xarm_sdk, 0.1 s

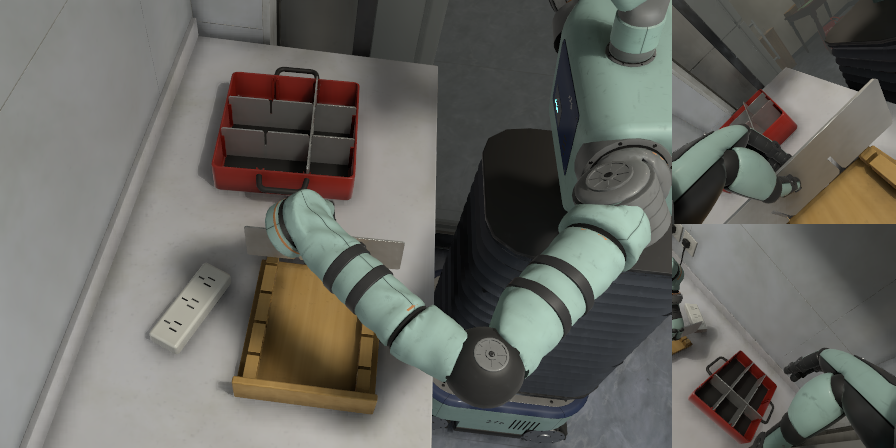R 349 -64 483, 0 0 -100, 100 0 0, 81, tips 13 -10 103, 18 89 104, 3 90 105. L 482 212 128, -10 0 -100, 0 100 0, 0, tips 13 -34 104, 20 -45 105, 5 -45 105. Base. Camera 462 786 964, 0 -59 -81, -99 -10 7
right.set_servo_cartesian([349.2, -63.7, 482.7, -179.8, 0.1, 90.0])
right.set_gripper_position(850)
right.move_thumb(12.6, -10.3, 103.3)
right.move_index(17.8, 89.0, 104.3)
right.move_middle(3.4, 89.6, 105.3)
left.set_servo_cartesian([481.6, 211.9, 128.3, 179.9, -5.5, 179.7])
left.set_gripper_position(0)
left.move_thumb(12.8, -33.8, 104.5)
left.move_index(20.3, -45.0, 105.2)
left.move_middle(5.2, -45.1, 105.5)
base.move(0.0, 0.0, 0.0)

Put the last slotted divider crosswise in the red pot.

right.set_servo_cartesian([349.2, -63.8, 482.6, -179.8, 0.0, 90.0])
left.set_servo_cartesian([481.1, 211.9, 161.2, 180.0, -5.7, 179.7])
left.move_thumb(13.7, -44.1, 100.1)
left.move_index(18.9, -40.1, 103.5)
left.move_middle(4.7, -40.0, 103.0)
base.move(-0.1, 0.0, 0.0)
